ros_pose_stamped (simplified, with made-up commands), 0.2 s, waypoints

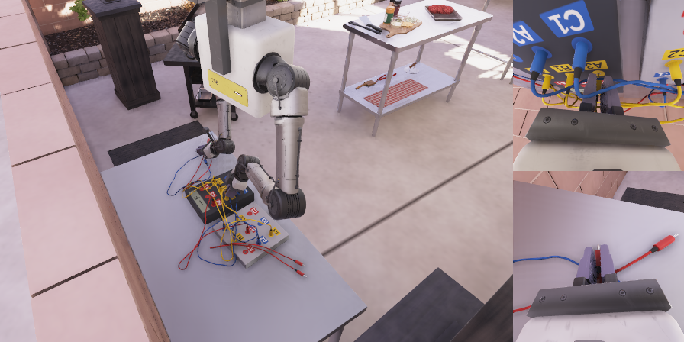R 19 -347 22, 28 -84 -46, -95 -32 0, 11. L 147 32 84, 38 -29 -88, 61 79 0, 11. Base. Camera 768 846 1163, -50 -53 -68, -71 70 -2
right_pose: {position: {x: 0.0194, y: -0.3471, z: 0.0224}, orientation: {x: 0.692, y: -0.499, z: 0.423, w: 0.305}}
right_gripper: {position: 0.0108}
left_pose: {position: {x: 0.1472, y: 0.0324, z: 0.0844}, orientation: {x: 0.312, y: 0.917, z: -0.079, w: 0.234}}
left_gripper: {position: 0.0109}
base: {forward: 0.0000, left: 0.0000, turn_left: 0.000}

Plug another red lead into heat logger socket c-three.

right_pose: {position: {x: 0.0198, y: -0.3474, z: 0.0215}, orientation: {x: 0.693, y: -0.499, z: 0.422, w: 0.304}}
right_gripper: {position: 0.0003}
left_pose: {position: {x: 0.1469, y: 0.0328, z: 0.0784}, orientation: {x: 0.312, y: 0.918, z: -0.078, w: 0.234}}
left_gripper: {position: 0.0000}
base: {forward: 0.0001, left: 0.0000, turn_left: 0.000}
